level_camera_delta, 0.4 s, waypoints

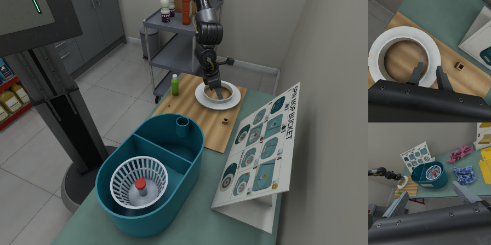R -466 245 262, 83 55 4, -15 30 -94, 110. L 162 621 748, 39 92 -1, -3 0 -100, 35. Base. Camera 705, 0 74 68, 100 0 0

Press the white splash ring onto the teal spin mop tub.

R500500500 L500542501 B500500500
